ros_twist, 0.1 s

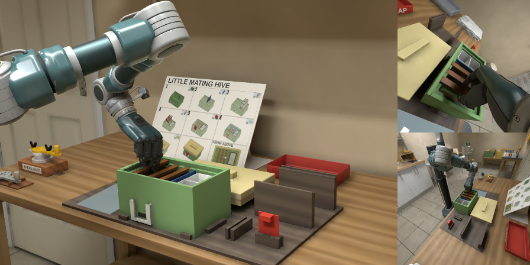R 458 -167 131, 0 -2 -100, -1 -100 2, 4, tips 16 32 124, 16 59 126, 6 45 63, -10 43 56, -22 42 51. Base. Camera -484 -1066 553, 76 60 -25, 61 -79 -4

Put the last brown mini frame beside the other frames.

twist: {linear: {x: -0.002, y: -0.004, z: -0.022}, angular: {x: 0.00, y: 0.00, z: 0.00}}
gripper: {position: 0.000}
thumb: {thumb_x: 0.000, thumb_y: 0.000, thumb_z: 0.000}
index: {index_x: 0.000, index_y: 0.000, index_z: 0.000}
middle: {middle_x: 0.000, middle_y: 0.000, middle_z: 0.000}
ring: {ring_x: 0.000, ring_y: 0.000, ring_z: 0.000}
little: {little_x: 0.000, little_y: 0.000, little_z: 0.000}
cmd_vel: {linear: {x: 0.000, y: 0.000}, angular: {z: 0.00}}
